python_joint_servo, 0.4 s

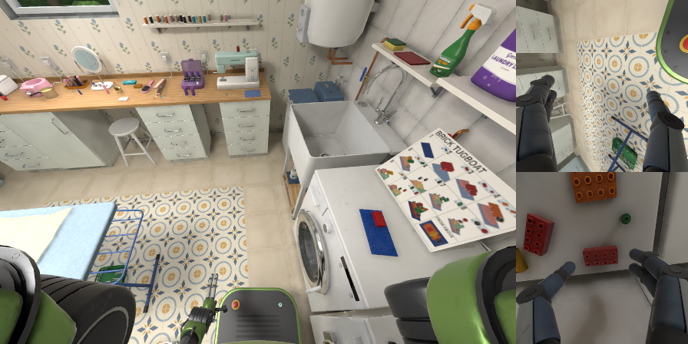R joints 87 49 50 -40 -97 -97, 44 -875 913, 1 2 -100, 100 6 1, 77, tips 0 -48 145, 12 47 147, -12 47 147. L joints -7 -34 73 -1 -33 8, 202 219 512, 72 0 -69, -69 0 -72, 126, tips 0 75 145, 12 -74 147, -12 -74 147. Torso joints 595. Base. Head 0 52. Camera 105 -3 1595, 62 0 -78, 0 -100 0
right.servo_j([1.519, 0.855, 0.880, -0.698, -1.699, -1.693])
right.gripper.move(0.077)
right.move_thumb(0.000, -0.048, 0.145)
right.move_index(0.012, 0.047, 0.147)
right.move_middle(-0.012, 0.047, 0.147)
left.servo_j([-0.121, -0.593, 1.281, -0.025, -0.584, 0.140])
left.gripper.move(0.126)
left.move_thumb(0.000, 0.075, 0.145)
left.move_index(0.012, -0.074, 0.147)
left.move_middle(-0.012, -0.074, 0.147)
torso.move(0.595)
base.move(0.000, 0.000, 0.000)
head.move(0.001, 0.899)

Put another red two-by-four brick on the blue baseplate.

right.servo_j([1.523, 0.880, 0.832, -0.697, -1.672, -1.679])
right.gripper.move(0.078)
